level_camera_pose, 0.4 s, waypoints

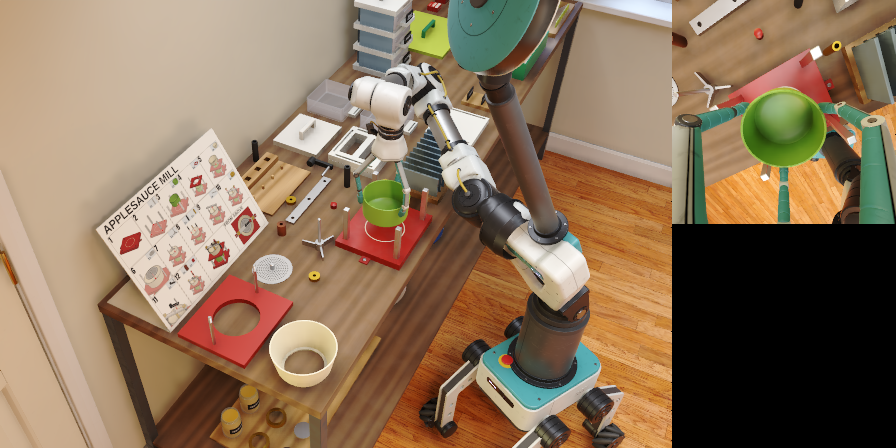R 132 1215 1376, 0 100 -1, 100 0 5, 112, tips 0 -62 199, 53 31 200, -54 31 200. Base. Camera 2119, 0 69 73, 100 0 0
R533804594500600499600500505112t500500500i500500500m500500500 B500500500

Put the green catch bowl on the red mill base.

R534814595500600499600500506097t500511500i484492500m517492500
